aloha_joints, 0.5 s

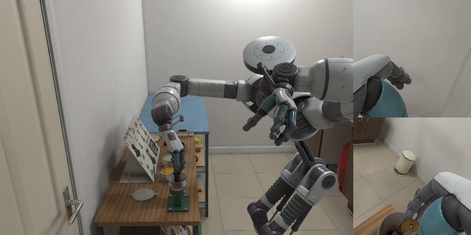R joints 124 23 -95 98 114 -54 -33, 631 162 1005, -1 0 -100, -20 98 0, 21, tips 22 37 153, 34 78 154, 8 78 154. L joints 80 129 -27 139 -116 85 -39, 436 614 1342, 71 25 -66, 20 -97 -16, 119, tips 21 14 152, 30 -130 154, 6 -130 154. Torso joints 419. Base. Camera 792 1395 1683, -13 -93 -33, -99 15 -3
[1.395, 2.252, -0.473, 2.418, -2.023, 1.477, -0.685, 1.00, 0.021, 0.014, 0.152, 0.030, -0.130, 0.154, 0.006, -0.130, 0.154, 2.160, 0.396, -1.666, 1.715, 1.988, -0.938, -0.583, 0.18, 0.022, 0.037, 0.153, 0.034, 0.078, 0.154, 0.008, 0.078, 0.154, 0.419, 0.000, 0.000, 0.000]

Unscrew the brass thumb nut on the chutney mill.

[1.399, 2.254, -0.475, 2.418, -2.021, 1.475, -0.687, 1.00, 0.021, 0.013, 0.152, 0.030, -0.130, 0.154, 0.006, -0.130, 0.154, 2.064, 0.152, -1.540, 1.352, 2.206, -1.627, -1.578, 0.06, 0.022, 0.057, 0.147, 0.032, 0.069, 0.151, 0.008, 0.070, 0.151, 0.419, 0.000, 0.000, 0.000]
